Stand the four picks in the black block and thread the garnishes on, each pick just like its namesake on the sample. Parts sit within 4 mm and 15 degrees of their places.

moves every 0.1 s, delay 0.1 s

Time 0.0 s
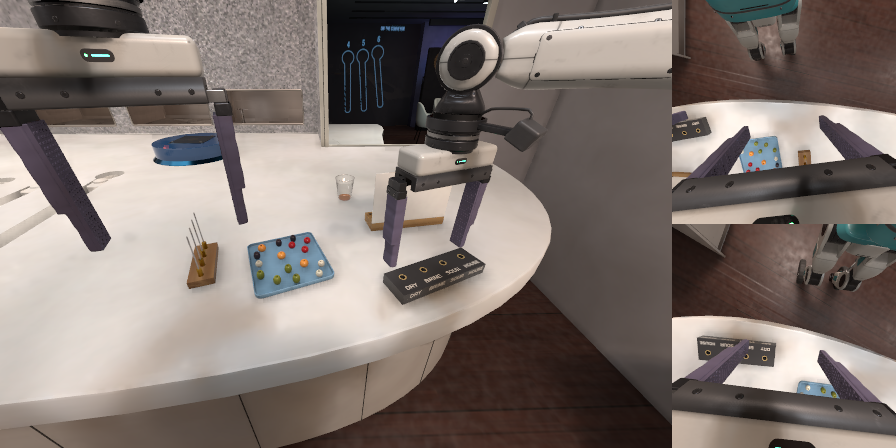C531 R537563333500600500407500463128e600496291 L455537309500600500407500463128e417484246 E478531

hold
R500497500 L500497500
R500491500e500491500 L500491500e500491500
R500485500e500484500 L500486500e499484500
R500486500e500484501 L500486500e499484500
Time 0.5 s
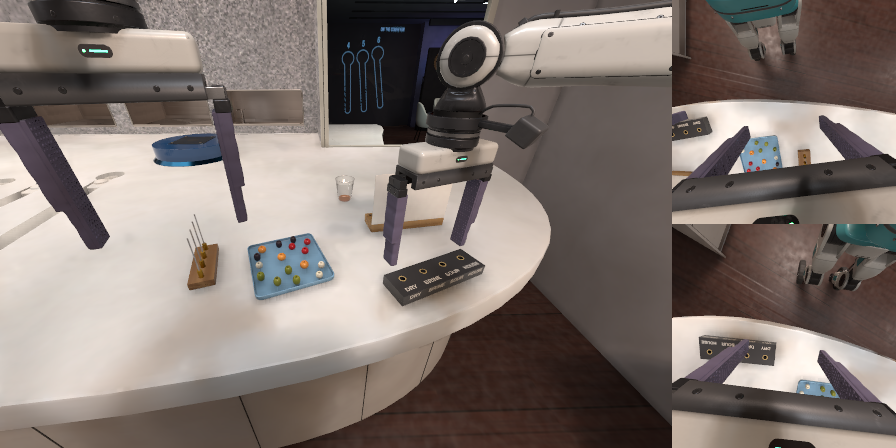C531 R537563333500600500407500463128e600496291 L455536309500600500407500463128e417484246 E478531

R500493500e500492501 L500492500e500491500
hold
R500500500
hold
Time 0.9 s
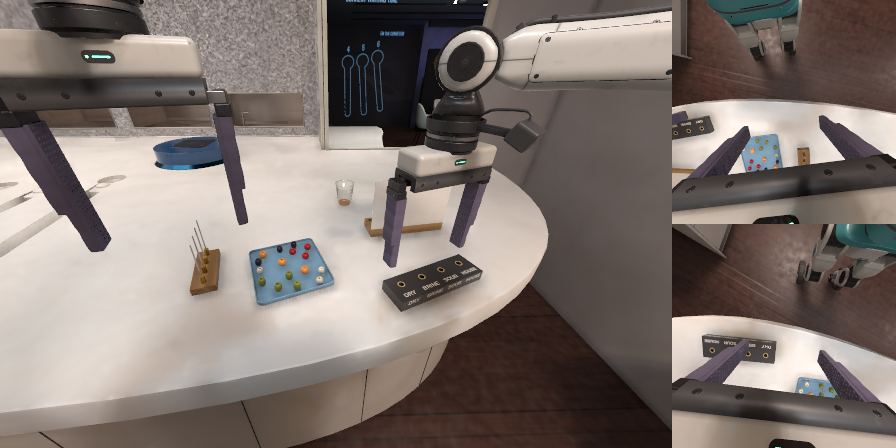C531 R537563333500600500407500463128e600496291 L455537309500600500407500463128e417484246 E478531

hold
hold
B500500498
B500500493
B500500487
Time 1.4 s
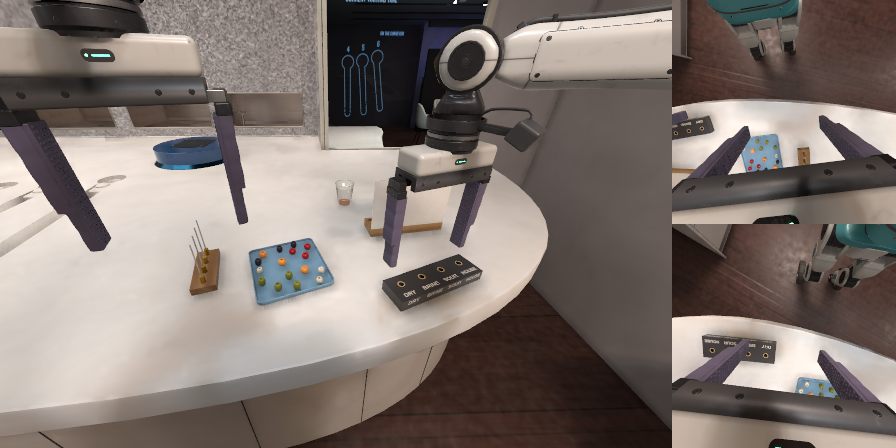C531 R537563333500600500407500463128e600496291 L455537309500600500407500463128e417484246 E478531

B500500480
R501500500 B500500474
B500500468
B500500462
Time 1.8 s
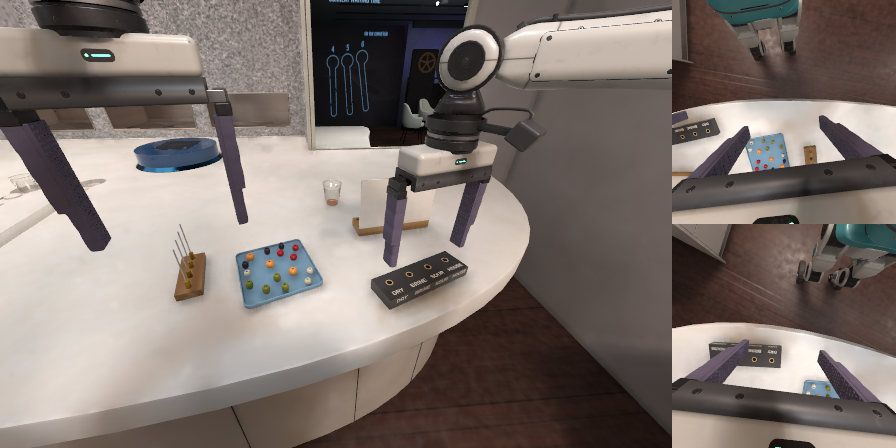C531 R537563333500600500407500463128e601496290 L455537309500600500407500463128e418484247 E478531

L501500500 B500500456
B500500451
B500500446
B500500441
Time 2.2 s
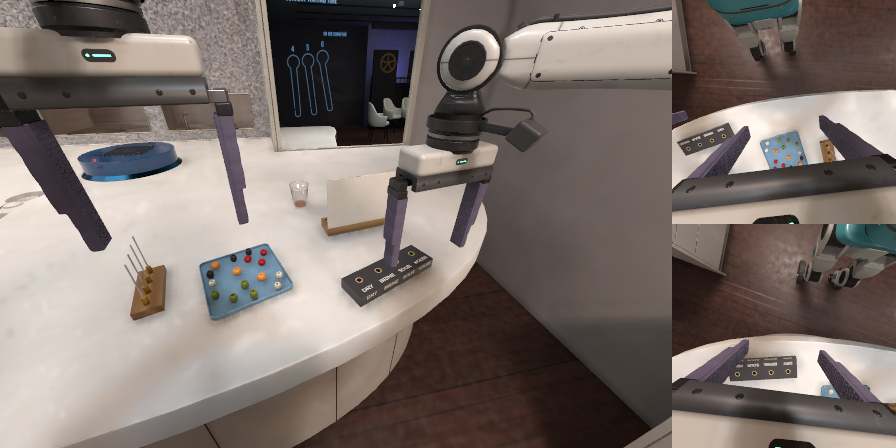C531 R537563333500600500407500463128e602496289 L455537309500600500407500463128e418484248 E478531

R501500500 B500500436
B500500432
B500500429
L501500500 B500500426
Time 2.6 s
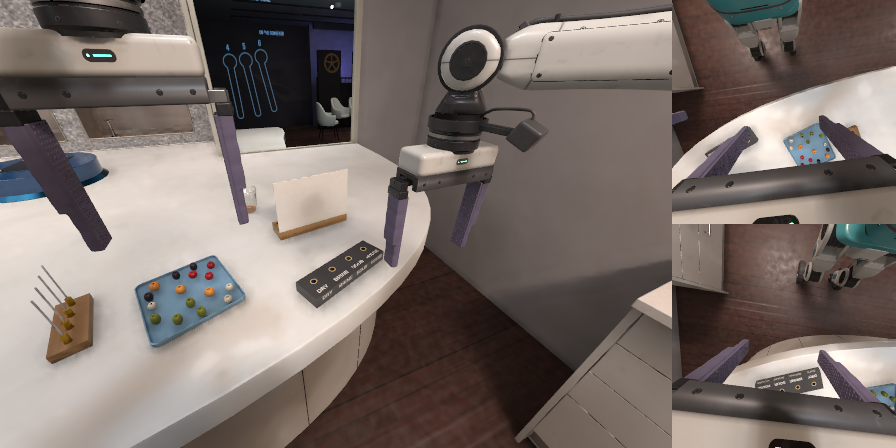C531 R538563333500600500407500463128e602496288 L455537309500600500407500463128e418484249 E478531

B500500423
B500500420
B500500418
B500500417
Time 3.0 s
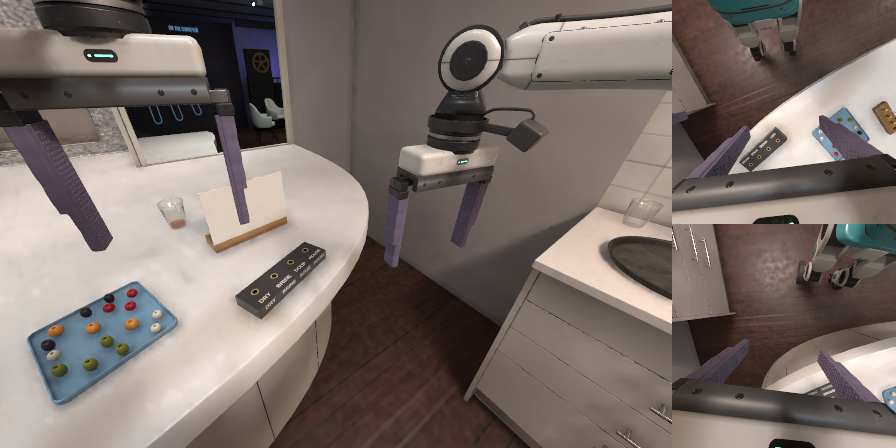C531 R538563333500600500407500463128e603496288 L455537310500600500407500463128e419484249 E478531

B500500416
B500500415
R501500499 B500500415
B500500416
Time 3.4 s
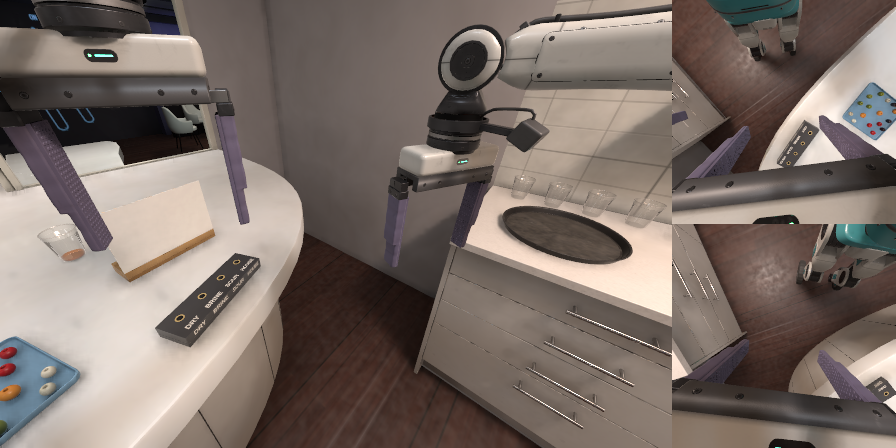C531 R538563333500600500407500463128e603496288 L455537310500600500407500463128e419484249 E478531

L500500500 B500500417
B500500418
B500500420
B500500423
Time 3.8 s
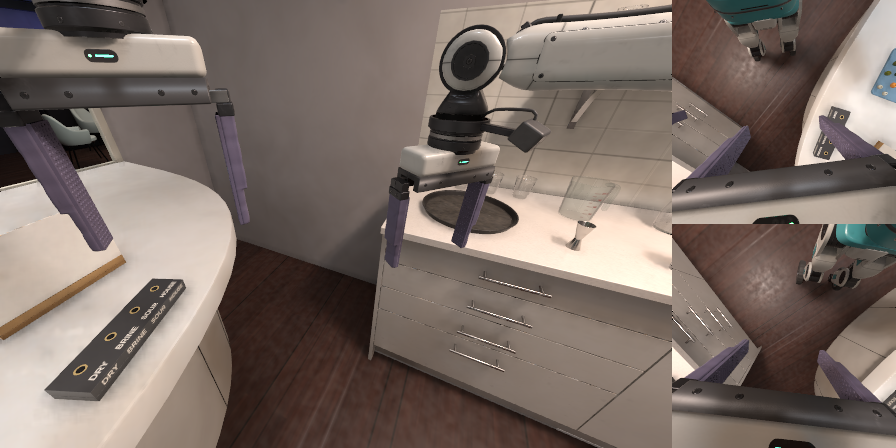C531 R538563333500600500407500463128e603496288 L455537310500600500407500463128e419484249 E478531

B500500426
R499500500 B500500429
B500500432
B500500436
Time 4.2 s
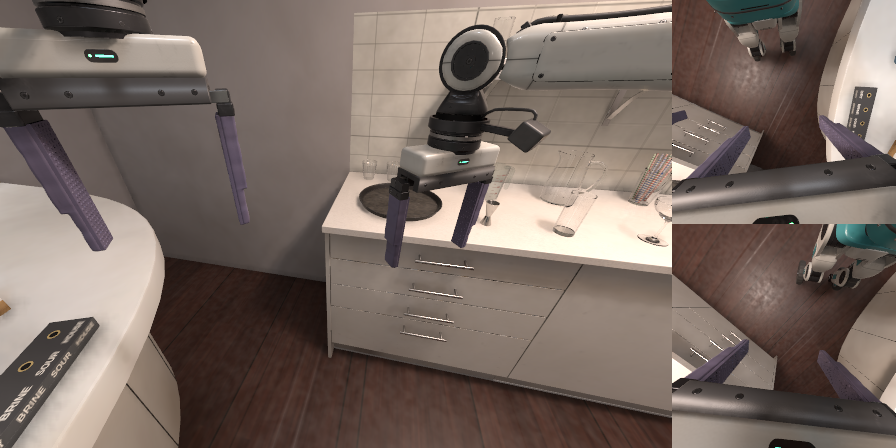C531 R538563333500600500407500463128e602496289 L455537310500600500407500463128e418484249 E478531

B500500441
B500500446
L499500500 B500500451
R499499500 B500500456
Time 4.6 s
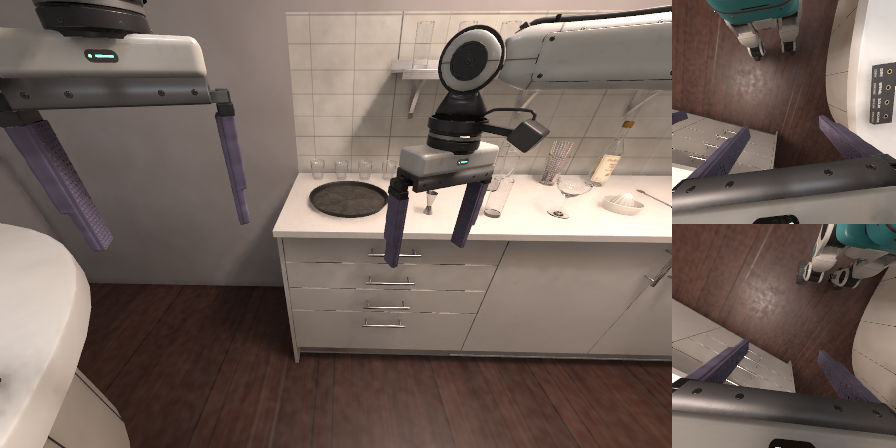C531 R538563333500600500407500463128e602496289 L455537310500600500407500463128e418484248 E478531

B500500462
B500500468
B500500474
L499500500 B500500480
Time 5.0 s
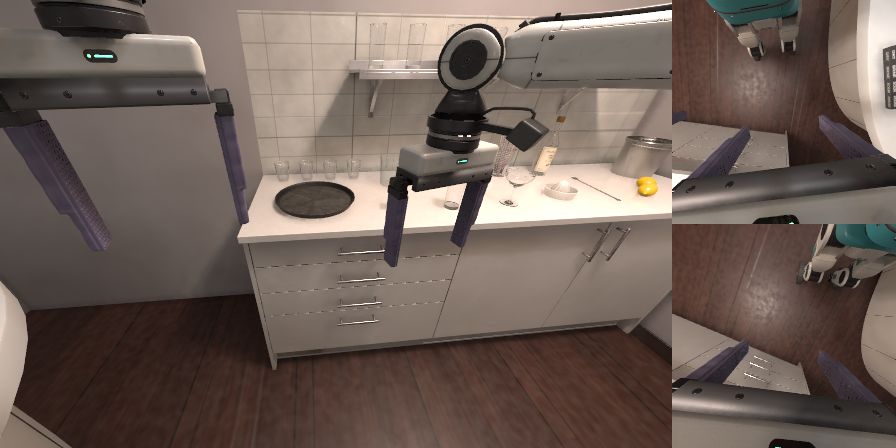C531 R537563333500600500407500463128e601496290 L455537310500600500407500463128e418484247 E478531

B500500487
R499500500 L499500499 B500500493
B501500499
B503500506
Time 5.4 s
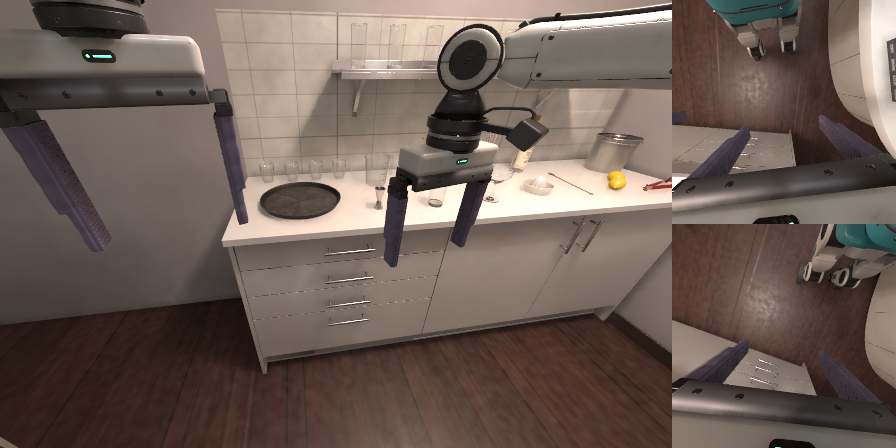C531 R537563333500600500407500463128e600496291 L455537309500600500407500463128e417484246 E478531

B506500514
B509500521
R499501501 B513500528
B516501535
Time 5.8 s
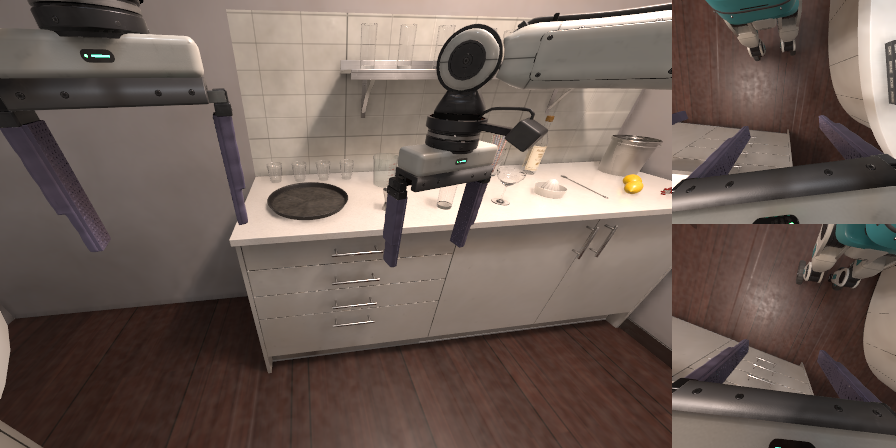C531 R537563333500600500407500463128e598496293 L455537309500600500407500463128e416484246 E478531

R499500501 B519501541
L498500500 B521501547
R499500500 B524501553
B527501559
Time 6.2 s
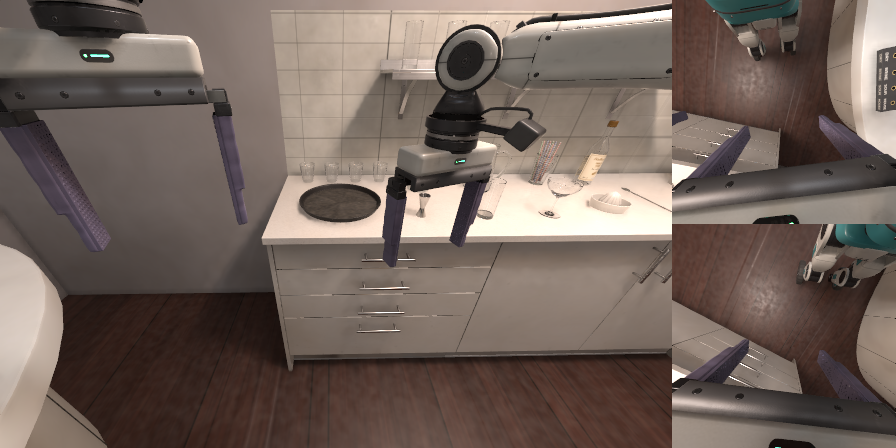C531 R537563333500600500407500463128e597496295 L454536309500600500407500463128e415484245 E478531

B529502564
B530502568
B532502572
R499499500 B534502576
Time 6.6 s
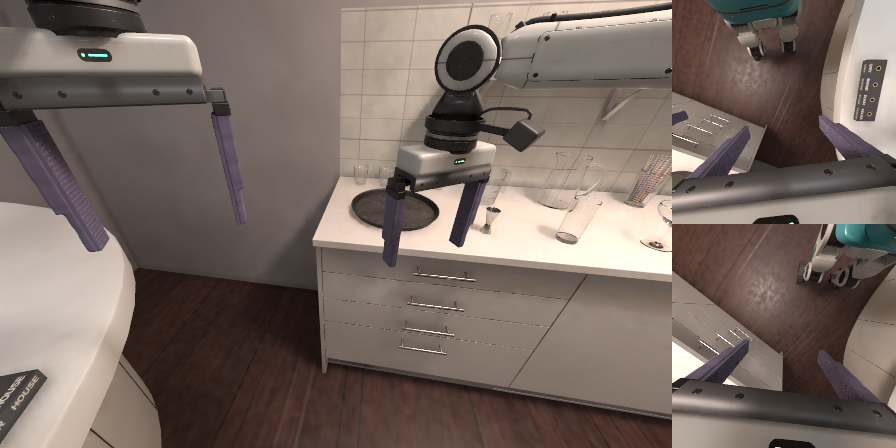C531 R537563333500600500407500463128e596496296 L454537309500600500407500463128e415484245 E478531

B536503579
B537503581
B537503582
L499500499 B537503583
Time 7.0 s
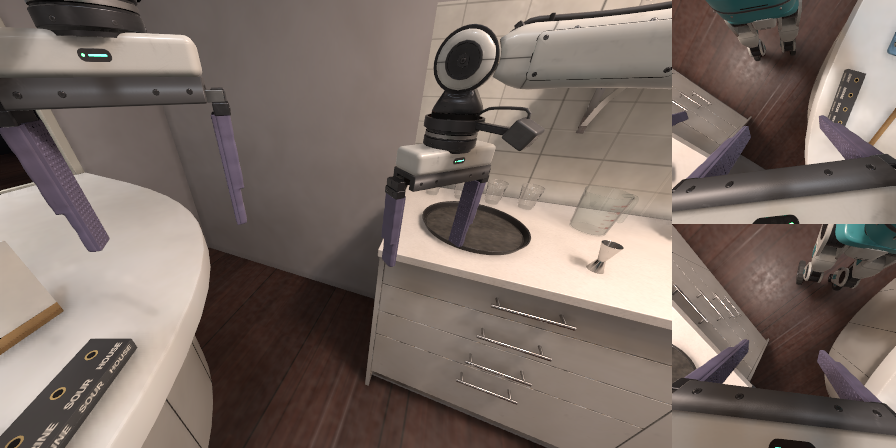C531 R537563333500600500407500463128e596496296 L454537309500600500407500463128e415484245 E478531

R500500499 B537503584
B538503584
B537503583
B536503581
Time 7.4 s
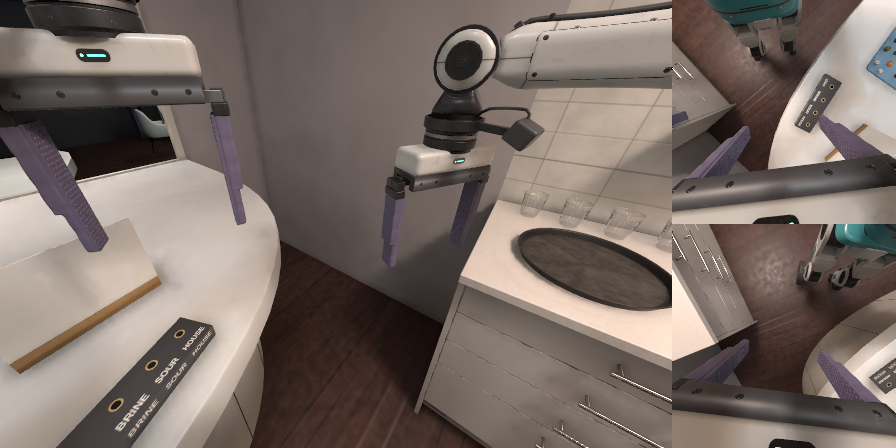C531 R537563333500600500407500463128e596496296 L454537309500600500407500463128e415484245 E478531

B536502579
B535502576
B533502573
B531502569
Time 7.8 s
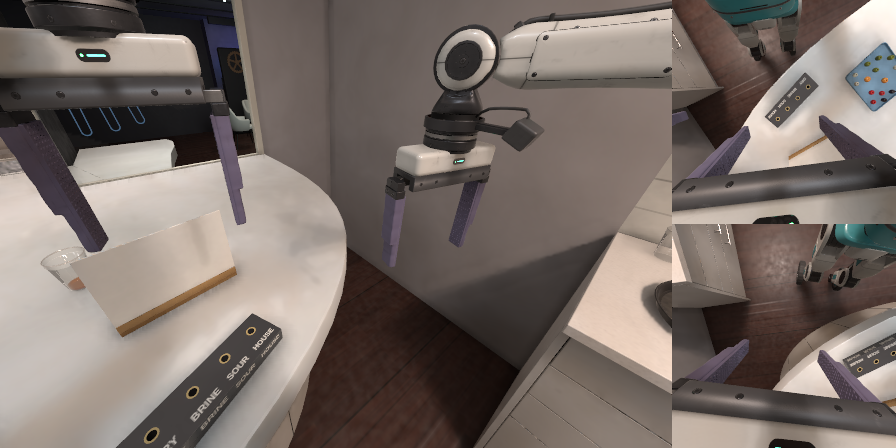C531 R537563333500600500407500463128e596496296 L454537309500600500407500463128e415484245 E478531

B529502565
B527502560
L501500500 B525501555
B522501549
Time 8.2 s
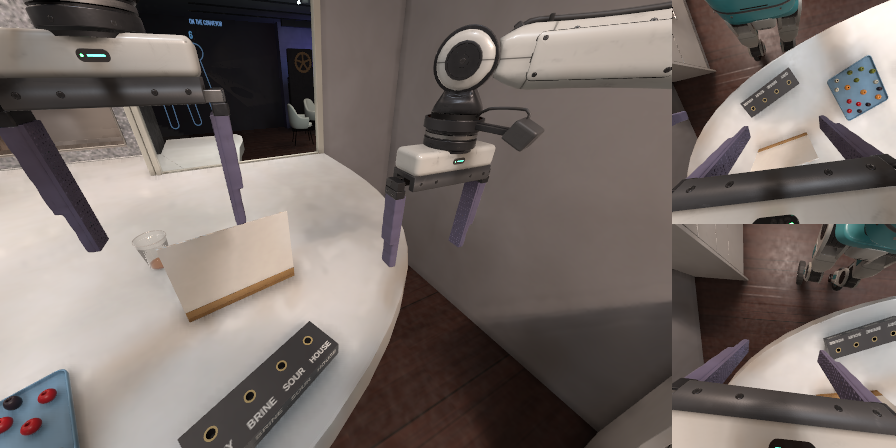C531 R537563333500600500407500463128e597496295 L454537309500600500407500463128e416484245 E478531

B519501543
R501500499 B516500537
B513500530
B511500523
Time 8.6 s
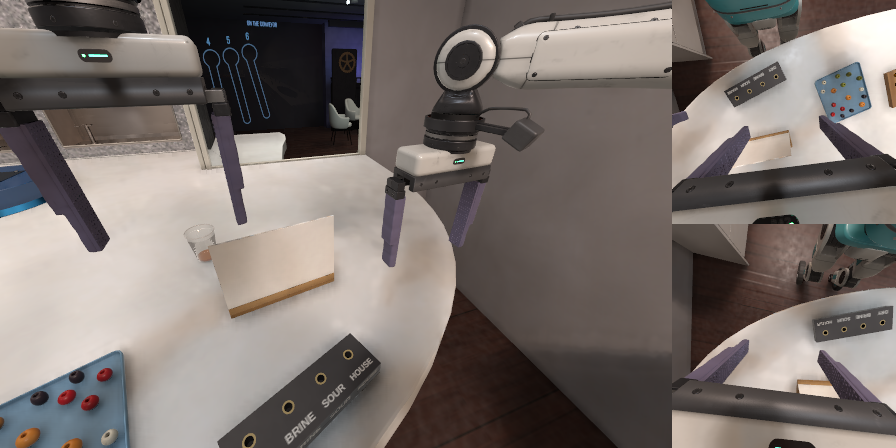C531 R537563333500600500407500463128e599496293 L455537309500600500407500463128e416484246 E478531

L501500500 B508500516
R501499500 L501500500 B504500509
hold
hold
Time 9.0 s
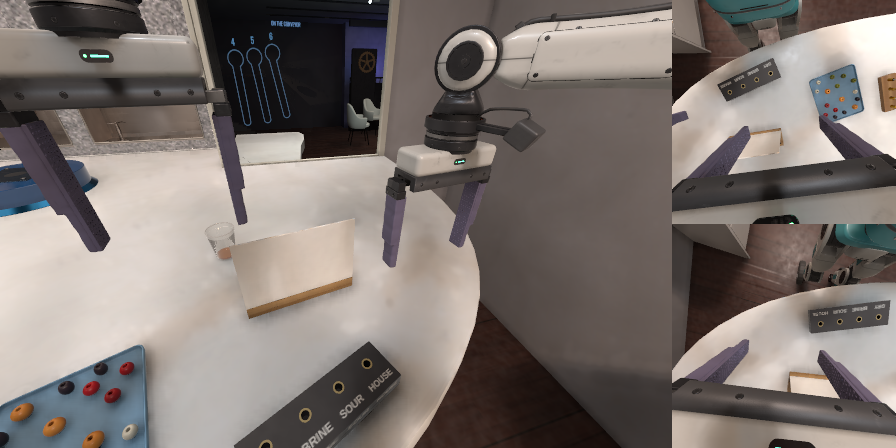C531 R537563333500600500407500463128e600496291 L455537309500600500407500463128e417484246 E478531

hold
hold
hold
hold
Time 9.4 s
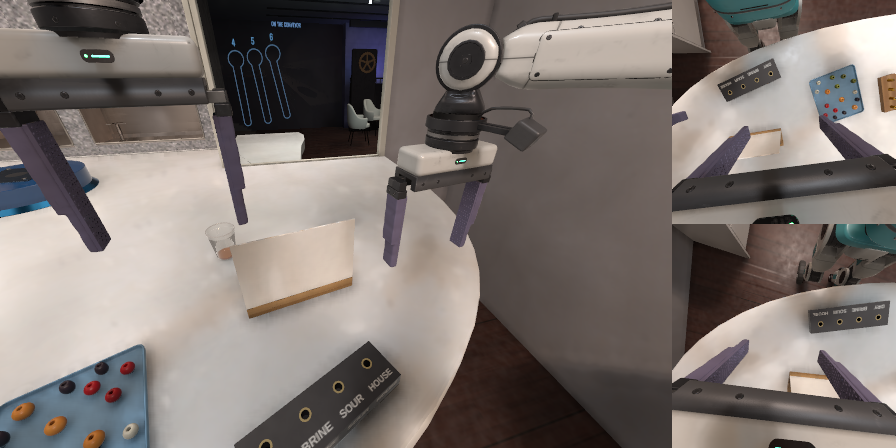C531 R537563333500600500407500463128e600496291 L455537309500600500407500463128e417484246 E478531

R500501504500494500460
R501502508500487500460
R501503511500483500460
R501503512500482500460
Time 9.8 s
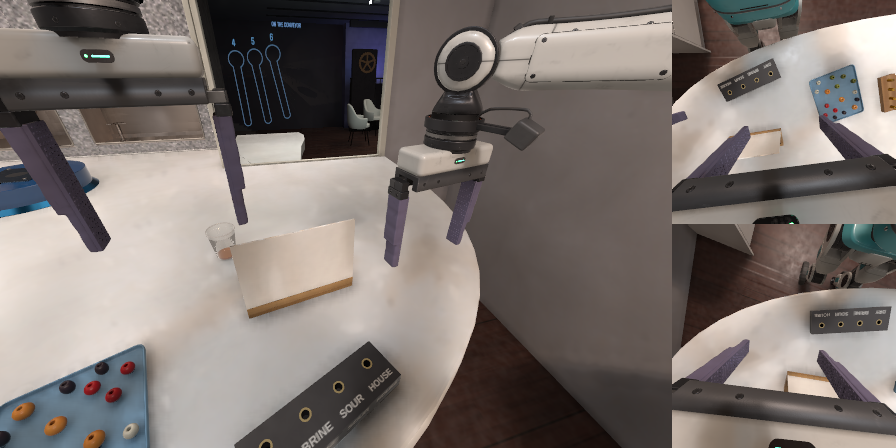C531 R538564335500600500412500452105e599497293 L455537309500600500407500463128e417484246 E478531

R501503512500482500460
R501502512500481500460
R501502512501481500460
R501503512501482500460
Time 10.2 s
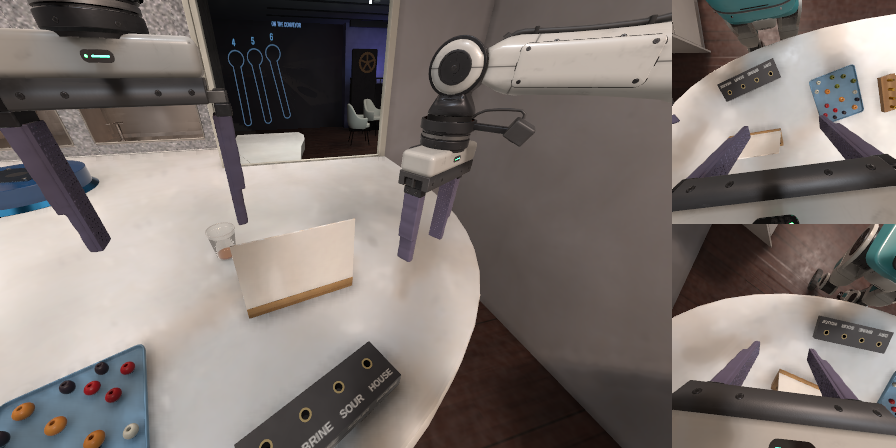C531 R538565341500600500430500429076e598499296 L455537309500600500407500463128e417484246 E478531

R501503512500482500465
R501503512500481500500
R501503512500481500500
R501503512500481500500
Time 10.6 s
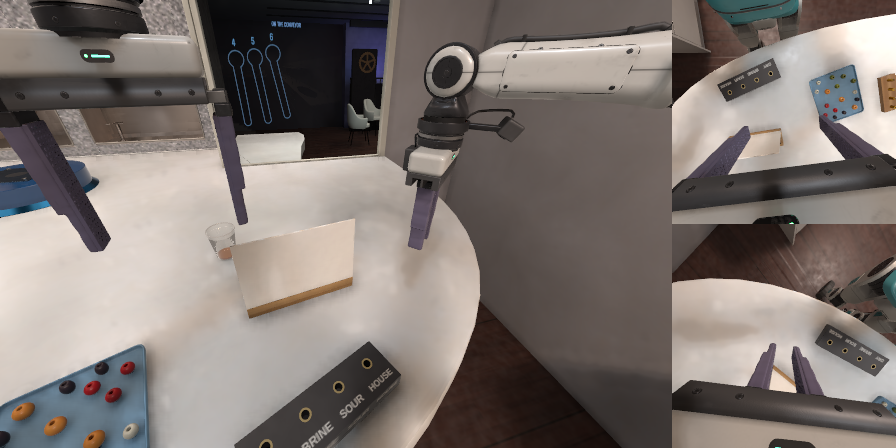C531 R538566346500600500452500412030e596501298 L455537309500600500407500463128e417484246 E478531

R500502512501481500500
R500502512501482500500
R501503512500482500500
R501503512500481500500
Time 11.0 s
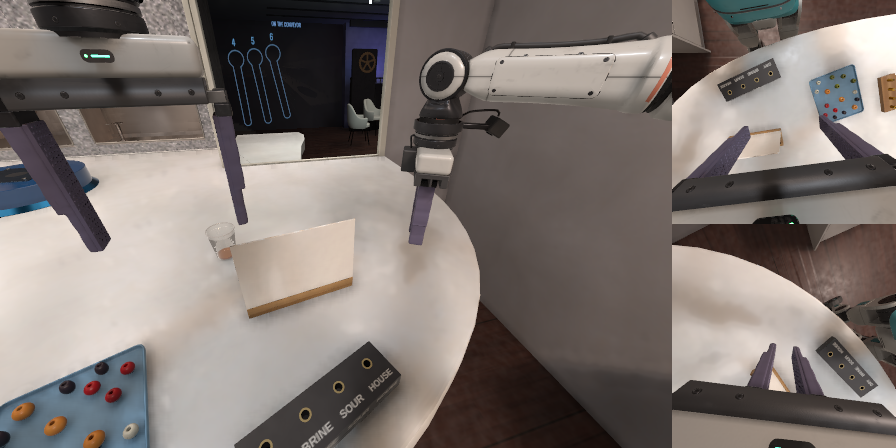C531 R539567351500600500479500402030e594502301 L455537309500600500407500463128e417484246 E478531

R501503512501481500500
R501503512501481500500
R501503512500482500500
R501502512500482500500
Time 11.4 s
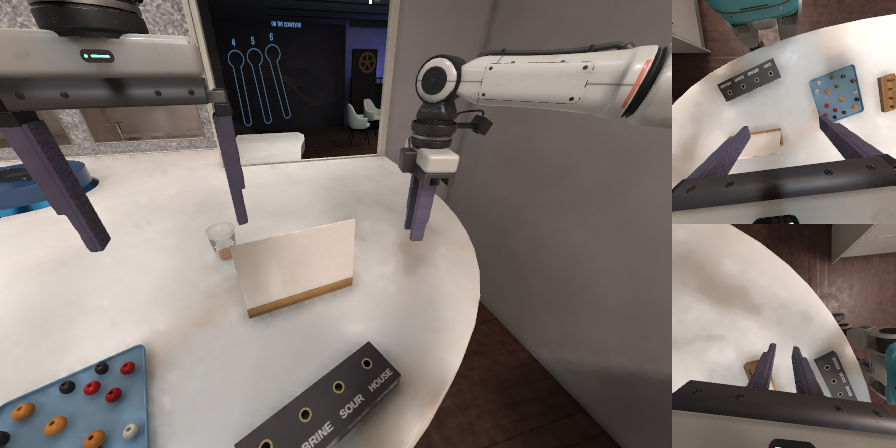C531 R539568356500600500508500400030e592504304 L455537309500600500407500463128e417484246 E478531

R501503512500481500500
R501503512501481500500
R501503512501481500500
R501502512500481500500
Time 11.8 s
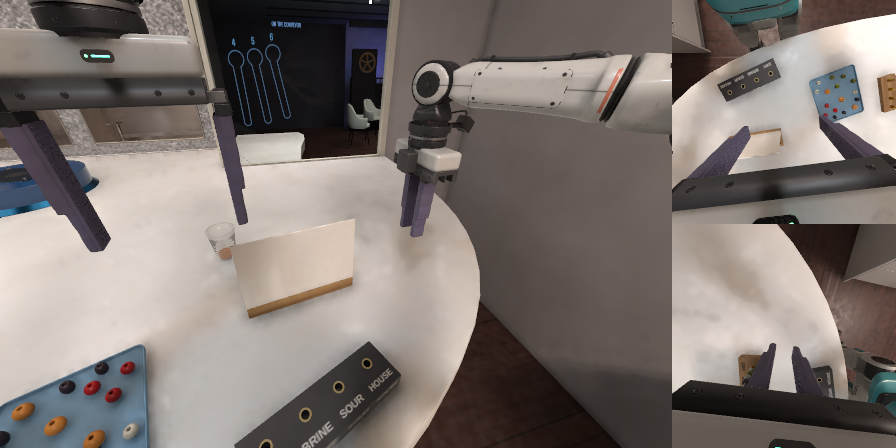C531 R540570362500600500535500406030e590506306 L455537309500600500407500463128e417484246 E478531

R501503512500482500500
R500503512500482500500
R501503512500481500500
R501502512501481500500
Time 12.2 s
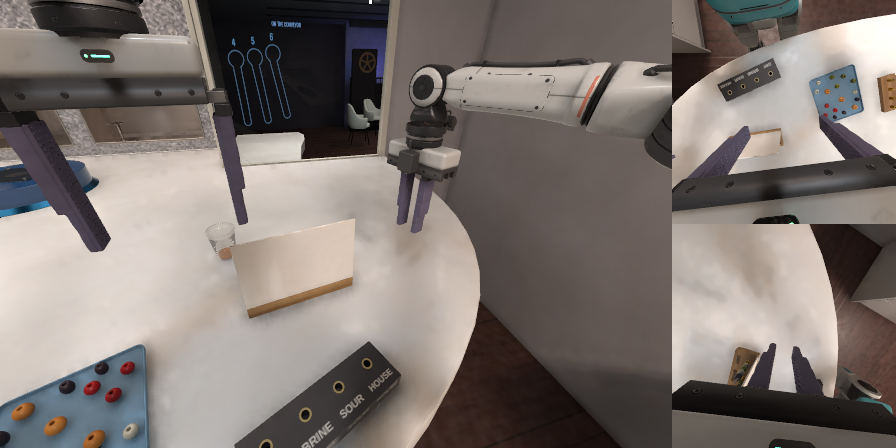C531 R540571367500600499560499420030e586508309 L455537309500600500407500463128e417484246 E478531

R501503512501481500500
R501503512500481500500
R501503512500482500500
R501502513501482500500
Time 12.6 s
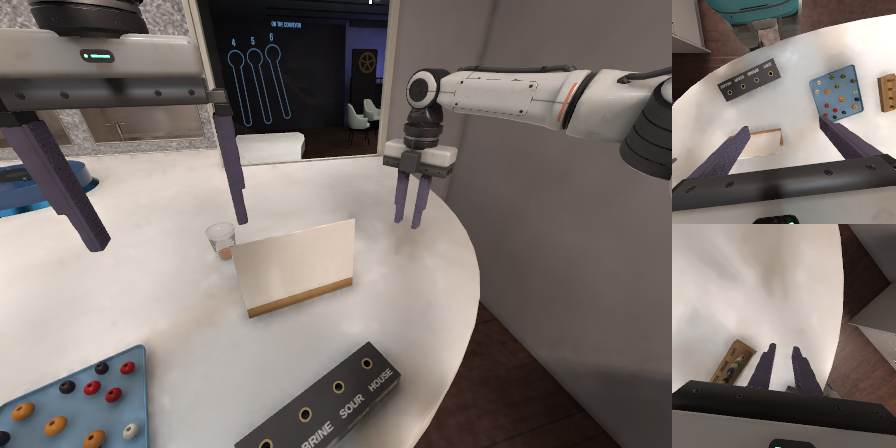C531 R541572372500600499580500441030e583509311 L455537309500600500407500463128e417484246 E478531

R501503512501481500500
R501503512500481500500
R501503512500481500500
R500502512500481500500
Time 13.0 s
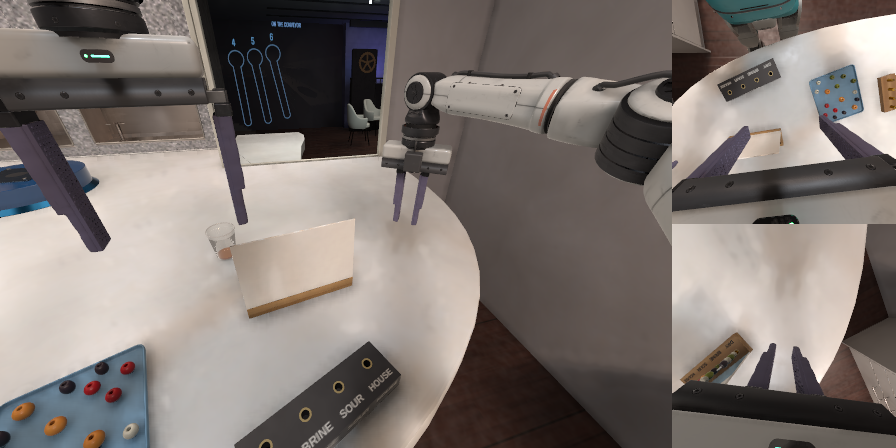C531 R541573377500600500594500466030e579512313 L455537309500600500407500463128e417484246 E478531

R501503512501482500500
R501503512501482500500
R501503512500481500500
R500502512500482500500
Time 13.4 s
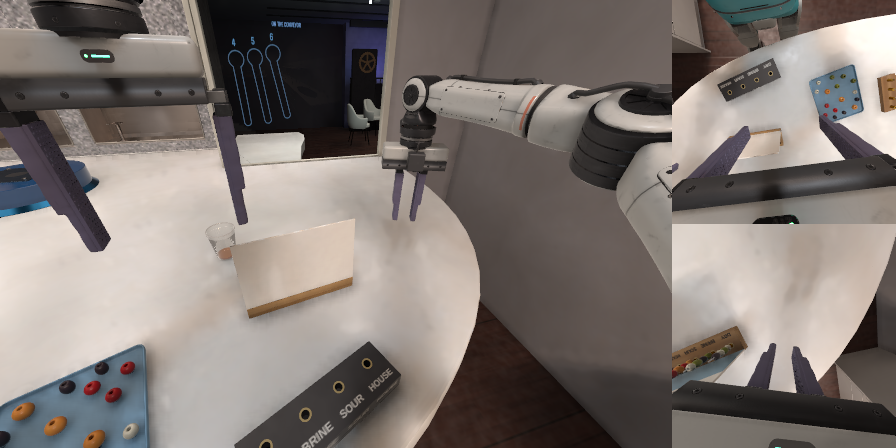C531 R542574383500600500600500493030e574514316 L455537309500600500407500463128e417484246 E478531

R500502511500486500500
R501502509501490500500
R501501505501494500500
hold
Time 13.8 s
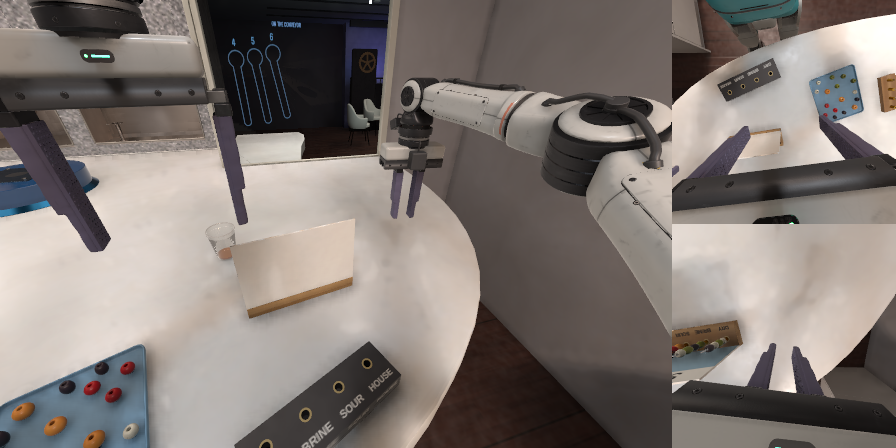C531 R542575387500600500599500513030e570516317 L455537309500600500407500463128e417484246 E478531

hold
B499500499
B495500489
R500500500 B488500473
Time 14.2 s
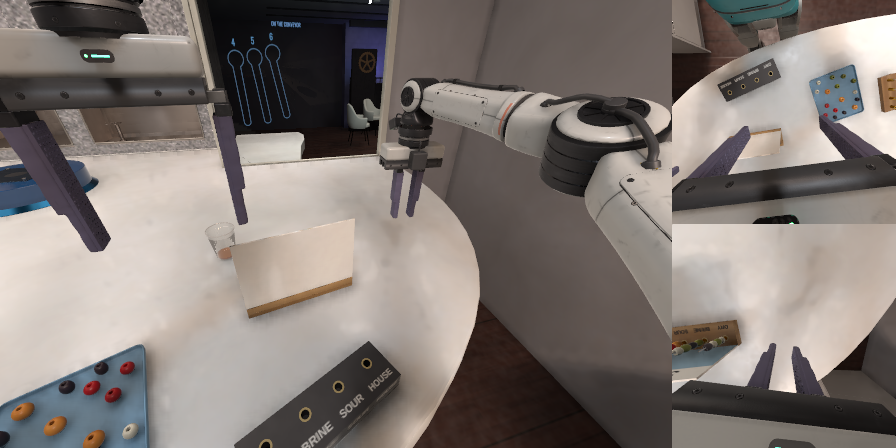C531 R542575387500600500599500514030e570516317 L455537309500600500407500463128e417484246 E478531

R502500499 L502499499 B483501461
B482501461
B488500473
hold
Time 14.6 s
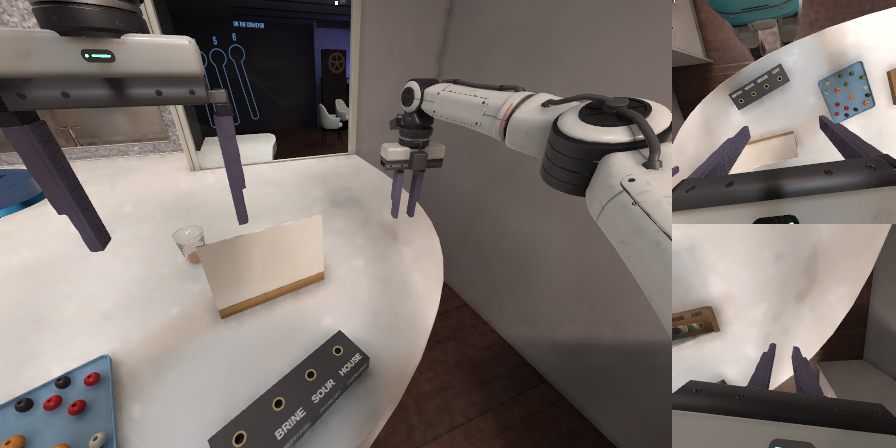C531 R542575387500600501599500513030e570516318 L455536309500600500407500463128e417484247 E478531

R497501502
hold
hold
hold
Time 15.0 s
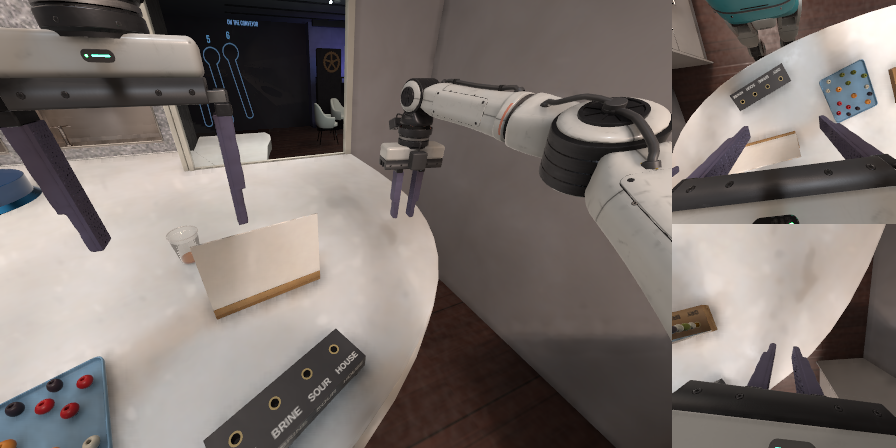C531 R542575387500600500599500513030e570516317 L455537309500600500407500463128e417484246 E478531

L500500500
hold
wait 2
E501501
E516507
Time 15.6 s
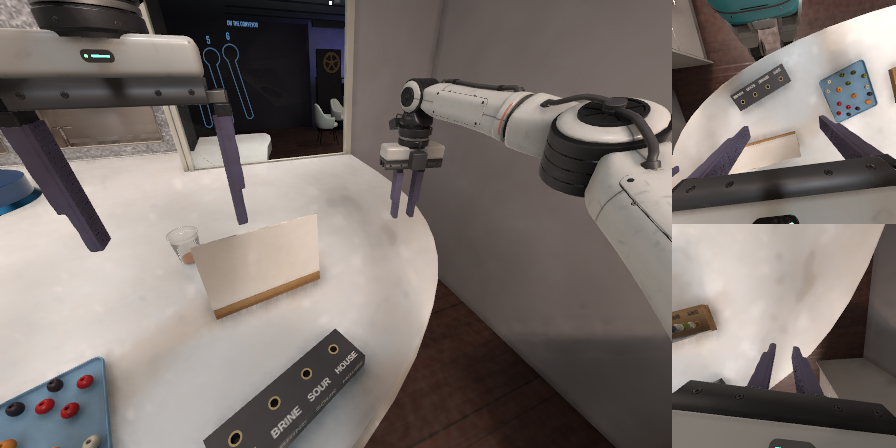C531 R542575387500600500599500513030e570516317 L455537309500600500407500463128e417484246 E478531

E544520
E578536
E606550
E619556
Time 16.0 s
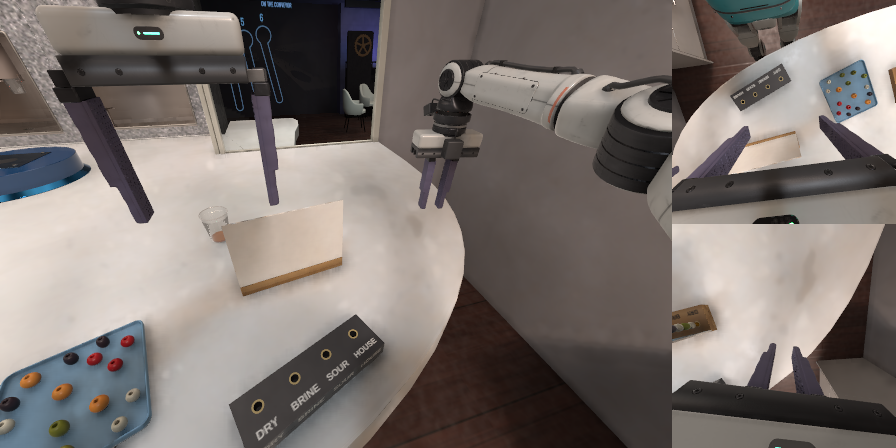C536 R574573375500600500600500493030e587514301 L473535318500600500401500483128e423482263 E490537

E614553
E591543
E557526
hold
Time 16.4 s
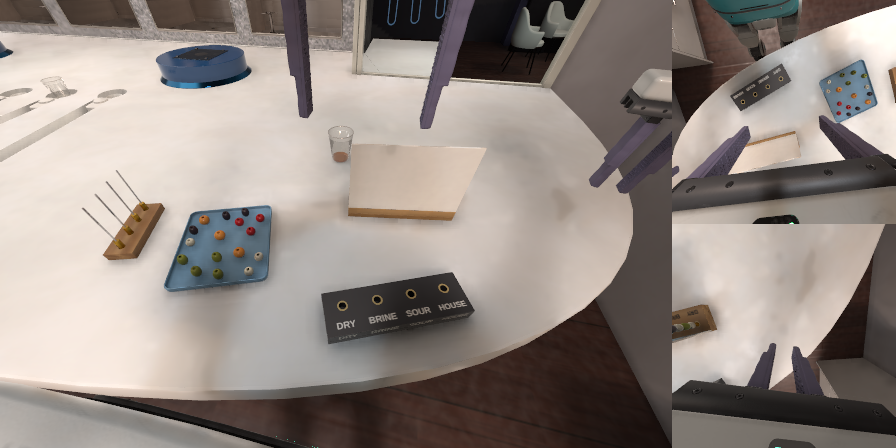C549 R632569329500600500586500449030e610509257 L515530322500600500404500529128e446477296 E516549

hold
hold
hold
hold
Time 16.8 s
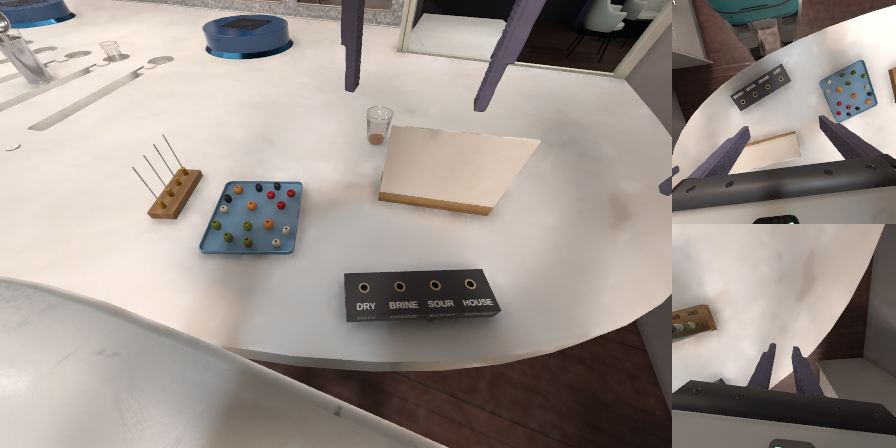C550 R638568321500600500583500444030e612509250 L521530321500600500406500535128e450477300 E520551

hold
L494502501500499500460
L486504503500497500460
L473508507500493500460
L461512510500490500500
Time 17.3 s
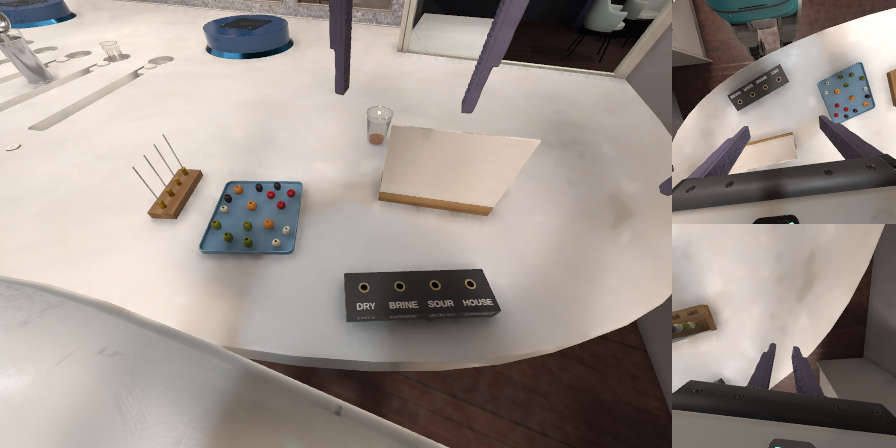C550 R637568321500600500583500444030e612509250 L515532323500600500405500530120e444477301 E520551

L453514511500489500460e455502500
L449515512500488500460e454504497
L448515512499487500460e454508497
L448516512499487501473e456511497
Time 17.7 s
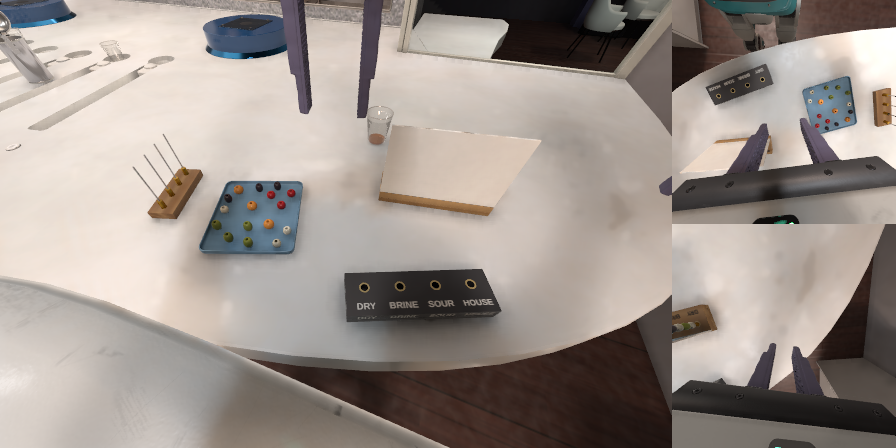C550 R638568321500600500583500444030e612509250 L493538328501600500401501512040e423479301 E520551

L448516512500488501500e458513495
L448516512500488501500e459515493
L448516512500487501500e459522495
L447516513500487501500e460528497
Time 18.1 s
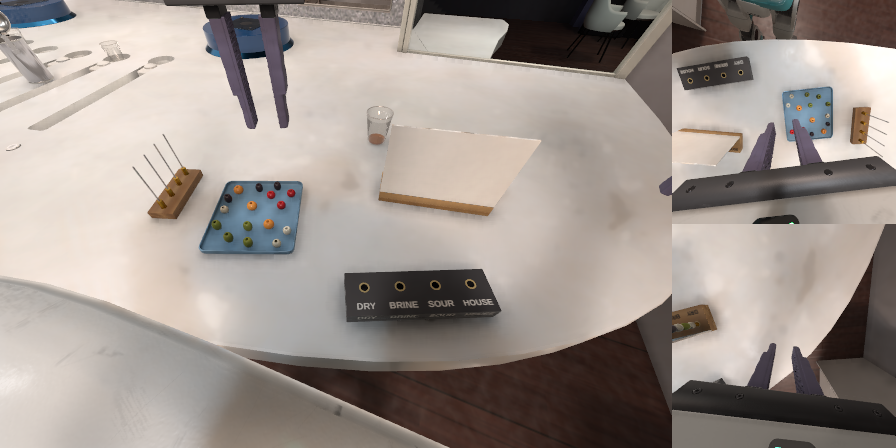C550 R638568321500600500583500444030e612509250 L471545334501600500400501493032e405487299 E520551

L447516513500488501500e463527493
L448516512500488501500
L449515512500487501500e469531492
L448515512500487501500
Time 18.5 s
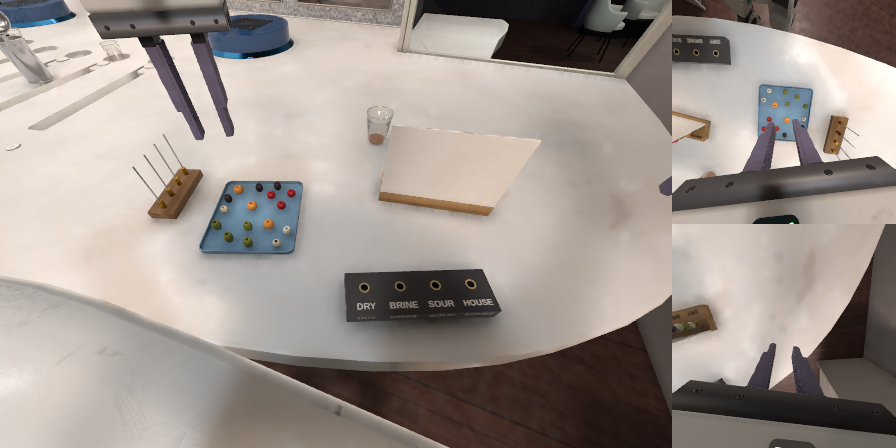C550 R638568321500600500583500444030e612509250 L448552340501600500403501474032e389500295 E520551

L447516513500487501500
L448516513500488501500
L448516512500488501500
L448516513500487501500
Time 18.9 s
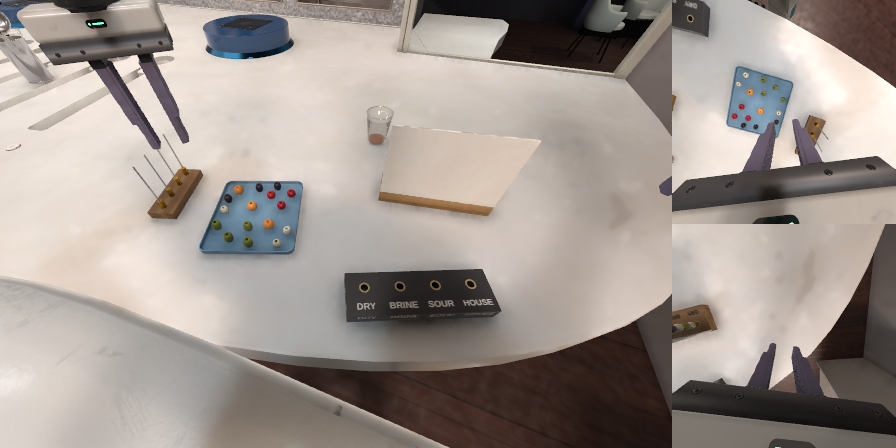C550 R638568321500600500583500444030e612509250 L425559345501600500410500456032e378513290 E520551

L448516513500487501500
L449516512500488501500
L456516511500489501500
L466516509501491501500
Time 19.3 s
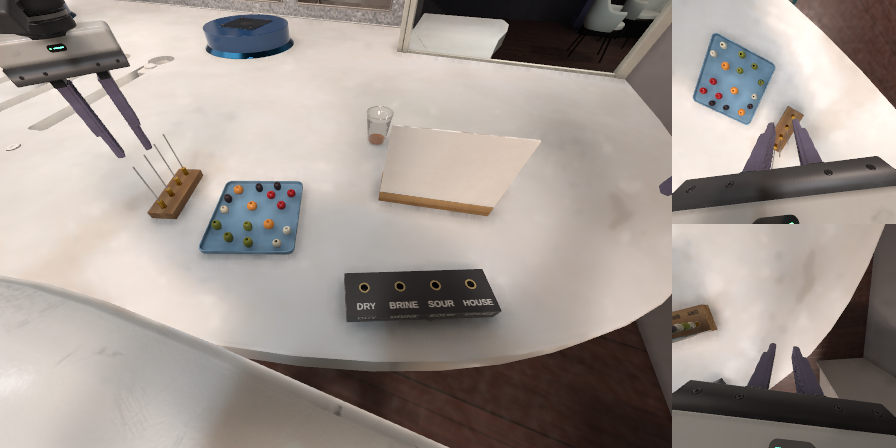C550 R638568321500600500583500444030e612509250 L404567350501600499420500440032e374522286 E520551

L479514506501495501500
L490510503500497501500
L497505502
hold
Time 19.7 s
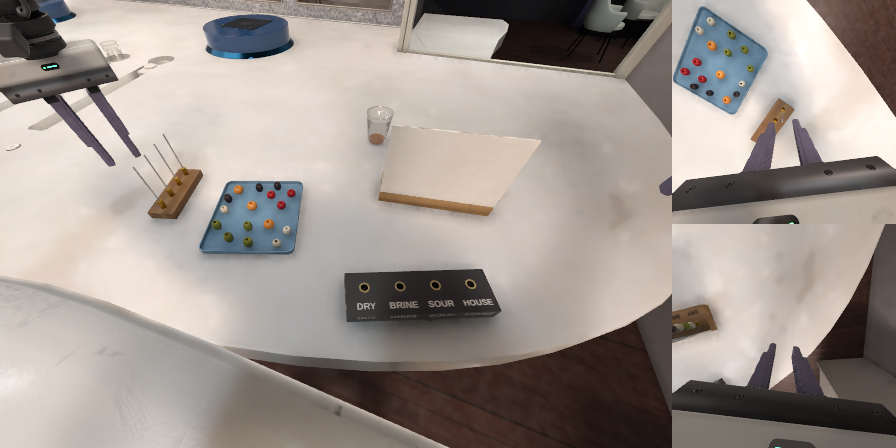C550 R638568321500600500583500444030e612509250 L398571352500600499423500436032e373525285 E520551

hold
hold
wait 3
L501506499
L502514499
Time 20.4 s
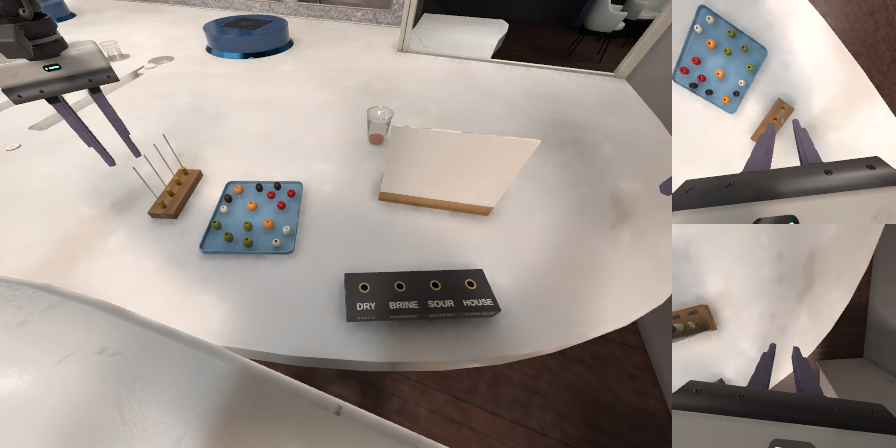C550 R638568321500600500583500444030e612509250 L398572352500600500423500436032e372525285 E520551

L502527499
L502537499
L501544500501500499500
L501544500
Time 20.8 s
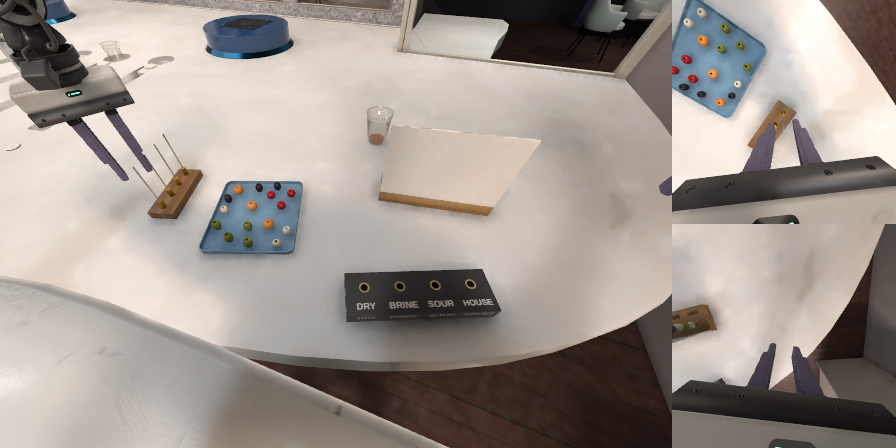C550 R638568321500600500583500444030e612509250 L399585352500600499423499436032e371530283 E520551

L500537500
L500528500
L500519500
L500513500
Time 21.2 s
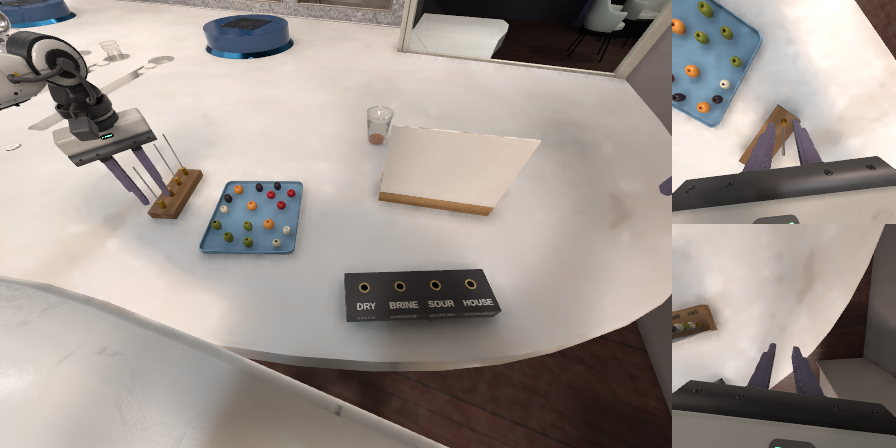C550 R638568321500600500583500444030e612509250 L399600352500600500423500436032e371532282 E520551

L500507500
L500502500
hold
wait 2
L500500500500500500468
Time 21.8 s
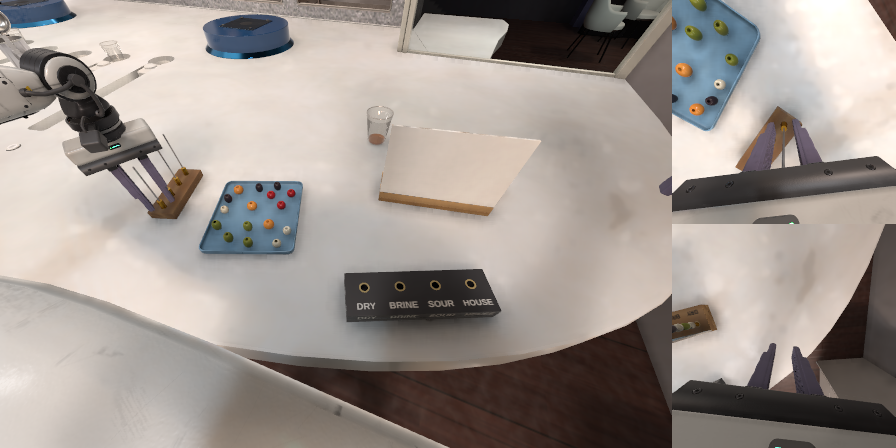C550 R638568321500600500583500444030e612509250 L399602352500600500423501436032e370532282 E520551

hold
hold
hold
hold
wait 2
